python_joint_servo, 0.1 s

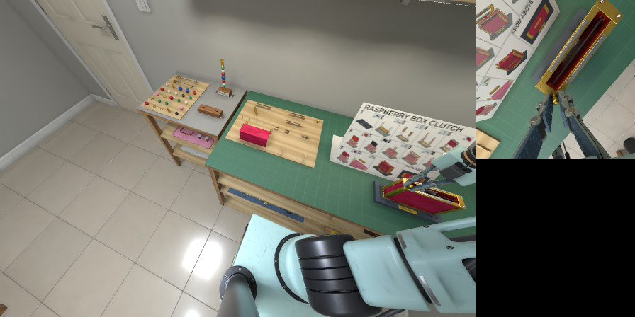R joints 60 43 31 90 -26 54 -163, 454 -349 158, 0 0 -100, -62 -79 0, 14. Torso joints 399. Base. Camera -18 163 720, 48 21 -85, 40 -91 0
arm.servo_j([1.051, 0.751, 0.534, 1.564, -0.447, 0.947, -2.850])
arm.gripper.move(0.014)
torso.move(0.399)
base.move(0.000, 0.000, 0.000)

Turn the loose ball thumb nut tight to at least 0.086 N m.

arm.servo_j([1.052, 0.751, 0.534, 1.564, -0.445, 0.946, -2.846])
arm.gripper.move(0.000)
